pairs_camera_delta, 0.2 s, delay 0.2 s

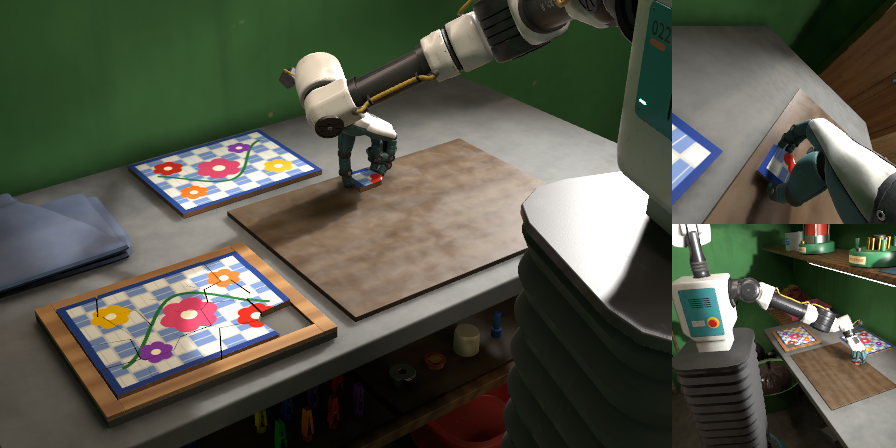R 47 -86 1612, 1 87 50, 76 -33 56, 51, tips 15 12 125, 24 78 126, 7 78 126, -10 40 66, -22 39 59. Base. Camera 1599, -1 -87 -49

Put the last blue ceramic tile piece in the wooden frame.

position x=-1 y=-1 z=-2 grip=-16 thumb thumb_x=+1 thumb_y=+10 thumb_z=-2 index index_x=-1 index_y=-4 index_z=-1 middle middle_x=+0 middle_y=-4 middle_z=-2 ring ring_x=+0 ring_y=+0 ring_z=-4 little little_x=+1 little_y=+1 little_z=-4
